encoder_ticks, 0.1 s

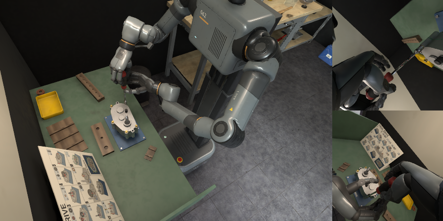R joints 10 29 -25 136 25 -91 18, 469 -114 1133, 0 -1 -100, 88 48 0, 35, tips 16 21 124, 26 72 125, 6 72 125, -13 40 67. L joints 48 39 -97 102 -70 -41 31, 461 -114 1076, 97 -26 1, 25 96 15, 52, tips 16 -12 123, 27 -80 124, 6 -81 124, -16 -81 121. Torso joints 844. Base. Camera 685 491 1807, -36 -45 -82, -85 51 10
2159,2379,1761,3600,2327,1011,2258,35,16,21,124,26,72,125,6,72,125,-13,40,67,2599,2487,950,3214,1252,1582,2401,52,16,-12,123,27,-80,124,6,-81,124,-16,-81,121,844,0,0,2048

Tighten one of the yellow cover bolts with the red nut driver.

2195,2424,1846,3554,2619,1037,1961,35,16,21,124,26,72,125,6,72,124,-13,40,67,2599,2488,950,3214,1251,1582,2404,52,17,-13,123,27,-80,124,6,-80,124,-16,-81,121,844,0,0,2048
